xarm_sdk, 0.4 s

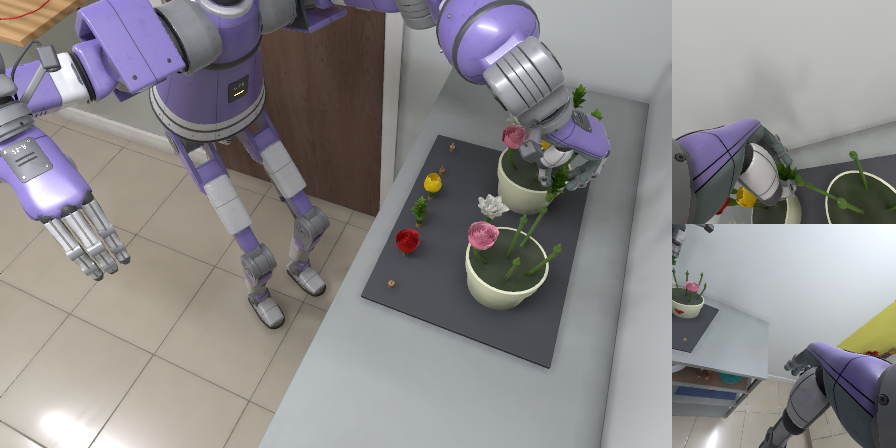R 390 -392 1196, 0 0 -100, 100 0 0, 96, tips 15 -12 123, 21 106 124, 4 106 125, -13 107 122. L 693 167 1102, -9 8 -99, -64 -77 0, 19, tips 15 -30 124, 24 -64 125, 7 -64 125, -10 -43 55. Base. Camera 863 -381 1666, -48 36 -80, 65 76 -5
right.set_servo_cartesian([389.7, -392.5, 1196.3, -180.0, 0.0, 90.0])
right.set_gripper_position(850)
right.move_thumb(15.0, -12.0, 123.1)
right.move_index(21.1, 105.6, 124.2)
right.move_middle(4.0, 106.3, 125.3)
right.move_ring(-12.5, 106.7, 121.6)
left.set_servo_cartesian([693.3, 166.6, 1101.9, -179.9, 6.9, -40.0])
left.set_gripper_position(168)
left.move_thumb(15.0, -30.0, 123.6)
left.move_index(23.8, -63.8, 125.1)
left.move_middle(6.6, -64.2, 124.7)
left.move_ring(-10.1, -43.1, 55.4)
base.move(0.0, 0.0, 0.0)

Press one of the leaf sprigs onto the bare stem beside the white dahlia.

right.set_servo_cartesian([389.6, -392.5, 1196.4, -180.0, 0.0, 90.0])
left.set_servo_cartesian([693.1, 166.6, 1091.3, -179.9, 6.9, -40.0])
left.set_gripper_position(38)
left.move_thumb(14.9, -41.7, 120.0)
left.move_index(22.9, -57.8, 123.5)
left.move_middle(6.3, -58.7, 122.6)
left.move_ring(-10.0, -43.2, 55.3)
base.move(-0.1, 0.1, 0.0)
